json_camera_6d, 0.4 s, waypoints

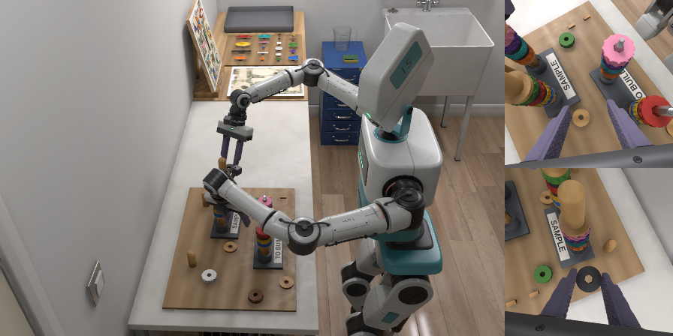R -87 -7 1920, -17 93 33, -84 -31 44, 42. L -50 171 1701, 22 51 83, 89 25 -39, 63. Base. Camera 1335, -4 -78 -62
{"right": {"position": [-0.087, -0.007, 1.920], "rotation": [-0.515, 0.204, -0.833, -0.840, -0.313, 0.443], "gripper": 0.042}, "left": {"position": [-0.050, 0.171, 1.701], "rotation": [0.405, -0.822, 0.401, 0.888, 0.249, -0.386], "gripper": 0.063}, "base": [0.000, 0.000, 0.000]}

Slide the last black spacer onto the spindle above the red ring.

{"right": {"position": [-0.019, -0.082, 1.817], "rotation": [-0.515, 0.207, -0.832, -0.841, -0.306, 0.445], "gripper": 0.032}, "left": {"position": [-0.067, 0.254, 1.679], "rotation": [0.418, -0.814, 0.404, 0.884, 0.263, -0.386], "gripper": 0.063}, "base": [0.000, 0.000, 0.000]}
